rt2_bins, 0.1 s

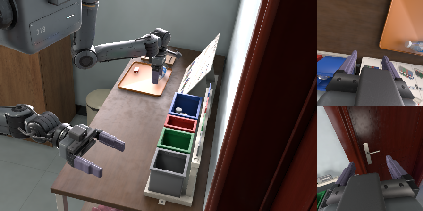R 438 -246 1168, 100 0 -4, 0 -100 0, 94. L 211 525 931, 0 0 -100, -20 98 0, 75. Base. Camera 775 -765 1797, -31 74 -59, 89 44 9

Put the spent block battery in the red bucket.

0 128 128 128 128 128 128 0 113 144 125 128 128 135 50 128 128 128
